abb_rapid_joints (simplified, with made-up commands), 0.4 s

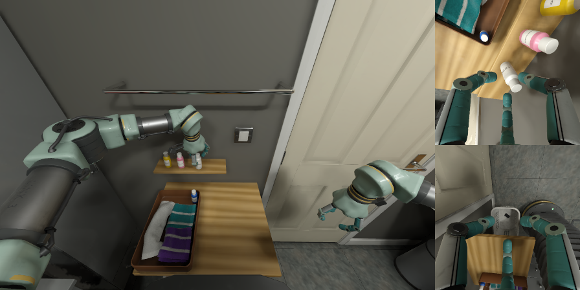R joints 80 79 -91 117 -128 93 42, 397 -425 182, 9 0 -100, -86 51 -8, 51, tips 0 -34 147, 29 17 146, -29 17 147. L joints 97 21 -98 83 -126 92 95, 630 94 275, 31 0 -95, 49 86 16, 44, tips 0 30 147, 26 -15 146, -26 -15 146. Torso joints 505. Base. Head 0 35. Camera 115 -2 707, 82 0 -58, 0 -100 0
T_ROB_R: MoveAbsJ [80.3,79.1,-90.6,117.1,-127.7,92.9,42.0], v10, fine, tool0;
T_ROB_R: g_MoveTo 51.2;
T_ROB_R: Set_thumb [0.0,-33.8,146.6];
T_ROB_R: Set_index [28.9,16.8,146.3];
T_ROB_R: Set_middle [-29.1,16.7,146.5];
T_ROB_L: MoveAbsJ [97.3,21.4,-98.1,82.6,-126.0,91.6,94.9], v10, fine, tool0;
T_ROB_L: g_MoveTo 43.7;
T_ROB_L: Set_thumb [0.0,30.0,146.5];
T_ROB_L: Set_index [25.9,-14.5,146.3];
T_ROB_L: Set_middle [-25.7,-15.2,146.2];
Set_torso [505.3];
Set_base [0.0,0.0,0.0];
Set_head [0.0,34.9];

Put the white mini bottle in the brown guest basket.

T_ROB_R: MoveAbsJ [80.3,79.1,-90.6,117.2,-127.7,92.9,42.1], v10, fine, tool0;
T_ROB_R: g_MoveTo 51.8;
T_ROB_R: Set_thumb [0.0,-34.0,146.6];
T_ROB_R: Set_index [29.2,17.1,146.3];
T_ROB_R: Set_middle [-29.1,17.0,146.3];
T_ROB_L: MoveAbsJ [96.1,18.6,-98.0,74.5,-124.8,90.0,90.4], v100, fine, tool0;
T_ROB_L: g_MoveTo 43.9;
T_ROB_L: Set_thumb [0.0,29.6,146.5];
T_ROB_L: Set_index [25.7,-14.6,146.2];
T_ROB_L: Set_middle [-25.5,-14.7,146.2];
Set_head [-0.1,34.9];
